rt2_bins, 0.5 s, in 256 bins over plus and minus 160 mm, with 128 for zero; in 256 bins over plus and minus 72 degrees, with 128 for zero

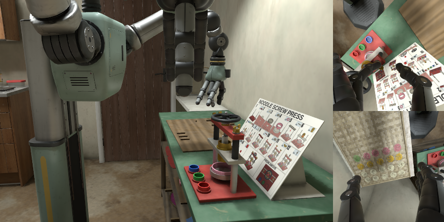R 376 -546 440, 0 0 -100, 0 100 0, 126, tips 0 -75 145, 23 74 147, 0 74 147, -23 74 147. L 503 106 281, 0 0 -100, 57 82 0, 33, tips 0 26 145, 23 -103 129, 0 -25 146, -23 -103 129. Base. Camera 377 -894 469, -7 97 -22, 100 7 -1

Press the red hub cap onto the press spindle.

0 128 128 128 128 128 128 0 128 128 128 128 128 128 128 128 128 128 128 128 114 226 104 128 128 161 187 128 128 128 128 128 128 128 128 128 128 128 128 128 128 128
